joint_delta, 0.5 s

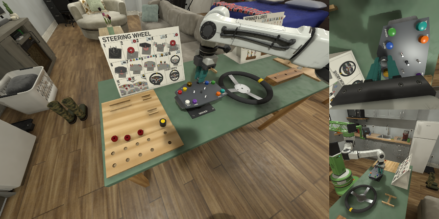R joints 59 89 -88 98 90 -92 -52, 874 -174 117, 0 0 -100, -100 0 0, 22. Torso joints 386. Base. Camera 512 166 446, 58 -24 -78, -39 -92 0

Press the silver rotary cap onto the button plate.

R500495496502494503502491
